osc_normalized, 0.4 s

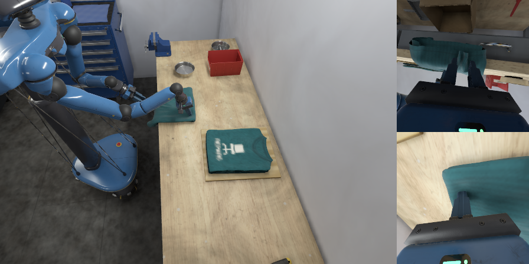R 702 -98 904, 33 -1 -94, -94 3 -33, 0. L 403 61 894, 77 -20 -61, 25 97 -1, 28. Base. Camera 597 -1021 1991, 10 57 -81, 99 -14 3

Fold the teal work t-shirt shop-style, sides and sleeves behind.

[0.000, 0.000, 0.000, 0.000, 0.000, 0.000, 1.00, 0.036, -0.047, 0.185, 0.067, 0.225, 0.025, 0.74, 0.000, 0.000, 0.000]
